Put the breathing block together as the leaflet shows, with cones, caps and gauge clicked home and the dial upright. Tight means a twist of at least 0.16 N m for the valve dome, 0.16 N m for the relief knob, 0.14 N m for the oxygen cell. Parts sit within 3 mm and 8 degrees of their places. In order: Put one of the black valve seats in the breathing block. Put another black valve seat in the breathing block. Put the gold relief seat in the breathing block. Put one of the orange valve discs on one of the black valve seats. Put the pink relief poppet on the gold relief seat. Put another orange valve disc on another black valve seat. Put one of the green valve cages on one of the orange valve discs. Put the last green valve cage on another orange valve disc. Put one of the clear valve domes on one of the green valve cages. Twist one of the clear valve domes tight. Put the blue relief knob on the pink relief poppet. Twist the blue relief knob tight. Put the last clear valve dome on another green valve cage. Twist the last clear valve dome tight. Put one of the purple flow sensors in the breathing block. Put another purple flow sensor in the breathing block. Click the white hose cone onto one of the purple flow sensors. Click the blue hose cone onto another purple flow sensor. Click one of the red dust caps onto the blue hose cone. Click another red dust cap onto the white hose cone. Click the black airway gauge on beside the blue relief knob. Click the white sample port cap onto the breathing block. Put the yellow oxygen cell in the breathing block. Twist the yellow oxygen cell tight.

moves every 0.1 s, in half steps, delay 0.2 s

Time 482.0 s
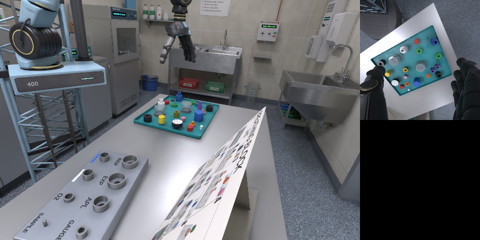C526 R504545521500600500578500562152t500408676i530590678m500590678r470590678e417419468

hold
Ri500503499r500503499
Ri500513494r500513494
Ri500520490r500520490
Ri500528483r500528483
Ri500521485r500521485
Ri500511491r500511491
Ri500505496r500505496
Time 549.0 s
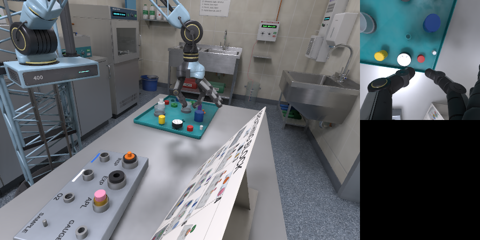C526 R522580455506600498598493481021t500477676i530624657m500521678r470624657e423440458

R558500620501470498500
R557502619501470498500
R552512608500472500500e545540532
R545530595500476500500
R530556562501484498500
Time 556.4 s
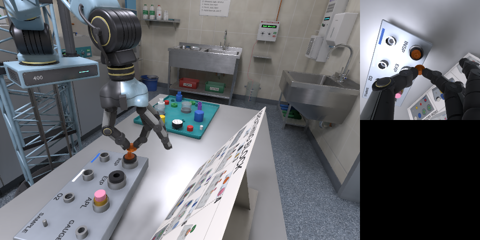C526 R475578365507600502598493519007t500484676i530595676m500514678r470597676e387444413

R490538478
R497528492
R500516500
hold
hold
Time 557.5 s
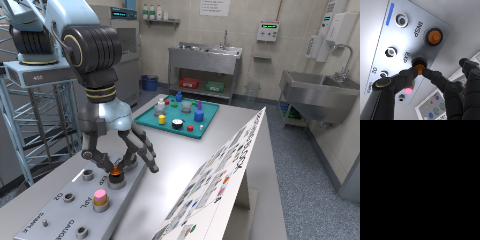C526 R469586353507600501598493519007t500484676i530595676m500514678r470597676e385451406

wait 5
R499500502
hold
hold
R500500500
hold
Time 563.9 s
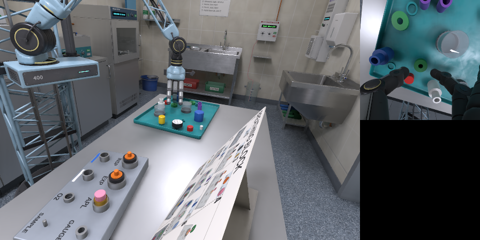C526 R503597520500600500502500400047t500463676i530625657m500534678r470625657e429439507

R501532498t500502500m500499500
R498532499t500505500m500495500
R498526499t500509500m500492500
R498516499t500511500m500490500
R500508500t500503499i500499501m500496499r500499501
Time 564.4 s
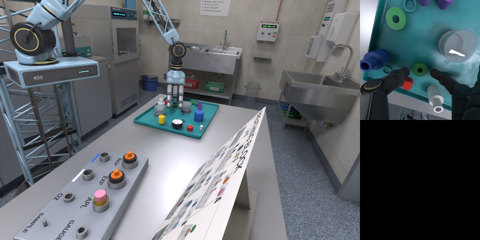C526 R503604520499600500502500400045t500465676i530625657m500533678r470625657e432443507

R500504500t500506498i500494505m500490497r500494505
Rt500509497i500493506m500484495r500493506
Ri500492506r500492506
R498502499t500510497i500492506m500484495r500492506
Ri500492506r500492506
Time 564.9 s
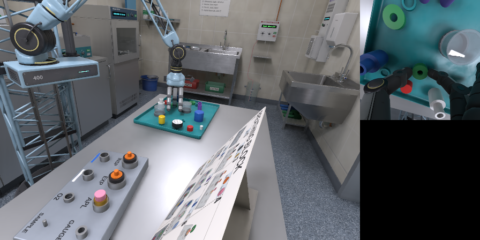C526 R503606520500600500502500400033t500471675i530620661m500527677r470620661e433444507

Ri500492505r500492505
R500500500i500492505r500492505
R500490500i500492505r500492505
R498476499i500492505r500492505
R498446495i500492505r500492504
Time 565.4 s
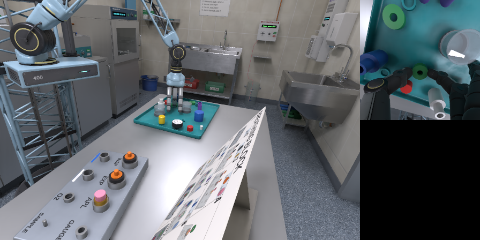C526 R503606520500600500502500400032t500471675i530609669m500526677r470609668e433444507

R498420488i500494503r500493504
R493404465500498500500r500494503
R485408437500494500500
R479428405500488500500i500498501
R475452383499486502500
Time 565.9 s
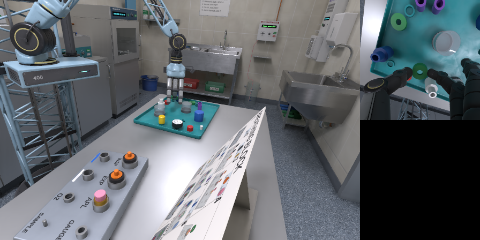C526 R502591517500600500502500400032t500471675i530597675m500526677r470597676e425436505

R475476373501486503500
R473492372501486503500
R471500371500486500500
R473500372500486500500
R473500372499486502500
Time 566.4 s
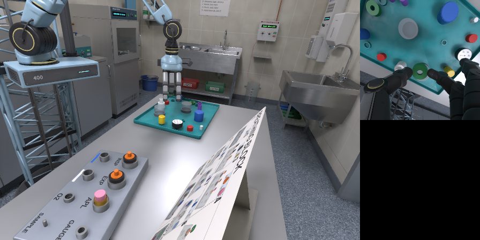C526 R497580488500600501514501401032t500471675i530596676m500526677r470595676e415427489

R473500372497486501500e483500432
R471500371498486499500e481502431
R471498371500486500500
R473500372500486500500
R473502372500486500500
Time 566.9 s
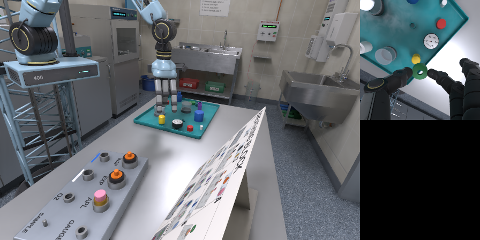C526 R490580454500600500527500404032t500471675i530596676m500526677r470595676e411427471

R471500373500486500500
R471498371498486499500
R473500374498486499500
R473500372497486501500
R471500371499486502500
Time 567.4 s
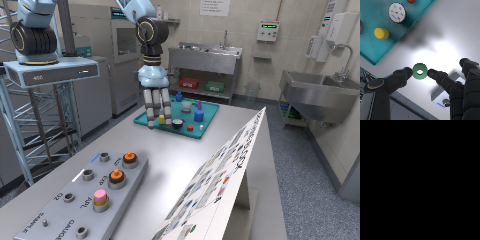C526 R483580421500600501539501408032t500471675i530596676m500526677r470595676e407429454

R473500374500486500500
R473500378500488500500
R474502385498488499500
R481506410498490499500
R487512438498494499500
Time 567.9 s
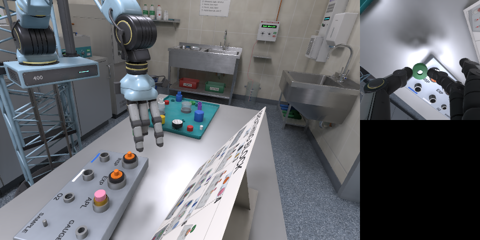C526 R476580388499600501550501414032t500471675i530596676m500526677r470595676e403436438

R493516471
R498518490
R500512500
R500504500500498500500
hold
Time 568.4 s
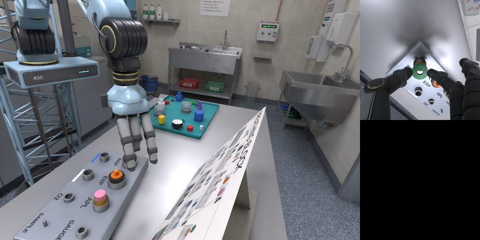C526 R473583374499600501554501416032t500471675i530596676m500526677r470595676e403440430

hold
R500504500
R500510500
R500516500
R500518500
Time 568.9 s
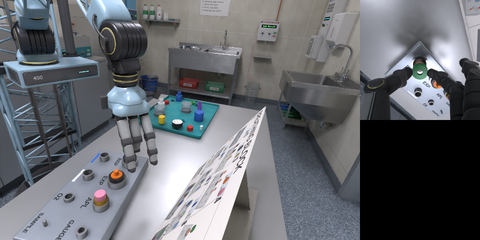C526 R473584374500600501555501417032t500471675i530596676m500526677r470595676e403441429

R500516500
R498514499
R498512499
R500510500t500508498m500488497
R500506500t500503499m500496499
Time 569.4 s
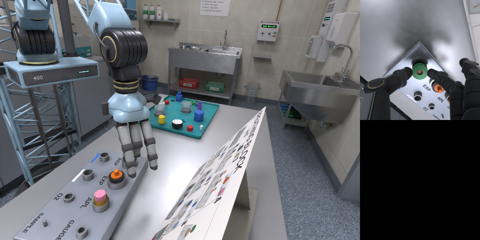C526 R473588374499600501555501417032t500471675i530596676m500526677r470595676e404443428

R500504500t500499500m500501500
hold
Rt500499500
Rt500499500m500500499
Rt500497500m500502500
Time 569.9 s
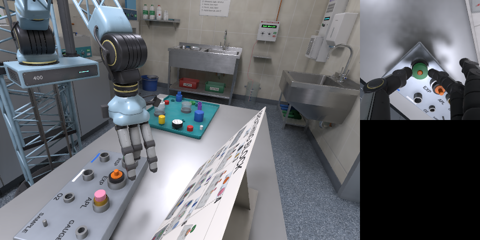C526 R473590374499600501555501417035t500470675i530596676m500528678r470595676e405444428

Rt500495500m500504500
hold
R500498500i500514492m500503500r500514492
R500488500i500517490r500517491
R501476503t500499500i500516490m500502500r500517490
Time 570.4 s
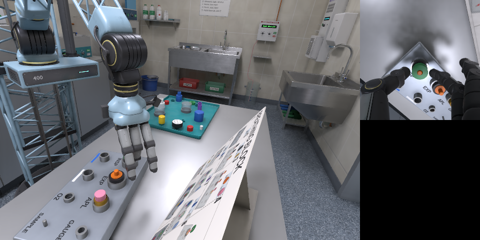C526 R473590374499600501555501417043t500465676i530596676m500532678r470595676e405444428

R506466518t500499500i500516489r500516489
R512462538500496500500i500513490r500512491e489476521
R525474569500488500500i500509493r500509492
R534488594500482500500i500503497
R543498615500478500500i500504496r500504496
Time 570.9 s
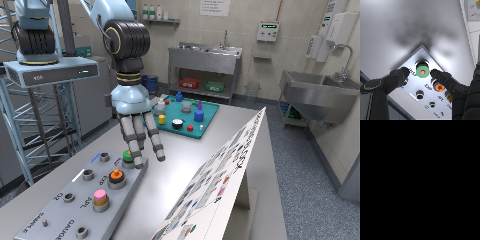C526 R475583379500600500557500418047t500464676i530621660m500534678r470621660e403440431

R545500625500478500500i500503497r500505496
R546500628500476500500i500504496
R546500628502476501500
R545500625502478501500
R545500625500478500500i500505496
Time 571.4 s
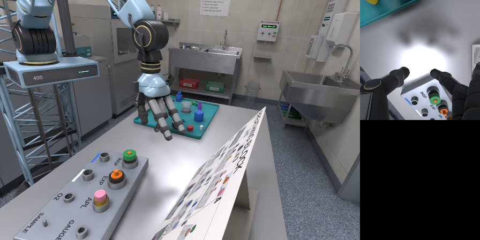C526 R486582409500600500572500431047t500464676i530622660m500534678r470624658e407435443

R545500625500478500500
R547500626500476500500i500503497
R545500625502478501500
R545500625502478501500i500499500
R545498625500478500500e529508540
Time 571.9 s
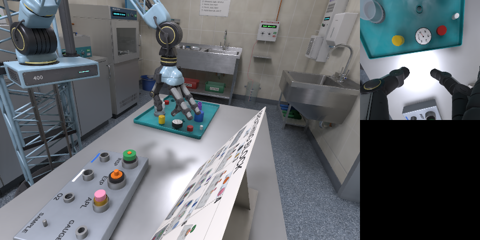C526 R497582442499600500585500447047t500464676i530625656m500534678r470625657e413433456

R545498625500476500500
R545500627501476498500i500501500
R545502625501478498500i500500501
R547500626500478500500i500500501
R545498625500476500500
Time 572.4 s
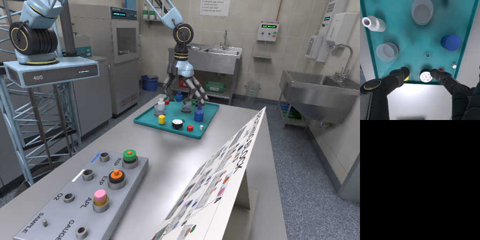C526 R509582475499600500594500465047t500464676i530626656m500534678r470625657e421436468

R545500625503476499500
R545500625503478499500i500501499
R545500625500478500500
R545502625500478500500
R541512615501480498500
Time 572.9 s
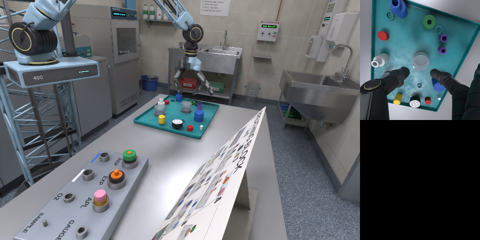C526 R521582507499600500599501485047t500464676i530623658m500534678r470625657e431442481

R535526597501482498500
R524552566501486498500
R514572538
R505564513501498498500
R500540504e514522497
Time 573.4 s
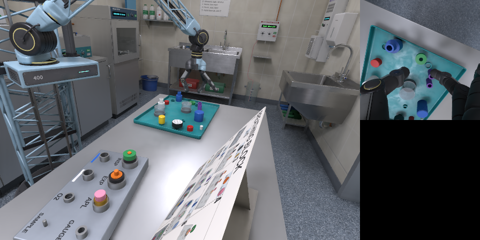C526 R529588531499600500600501500047t500464676i530623658m500534678r470625657e441453494

R498516499
hold
hold
hold
R499506497
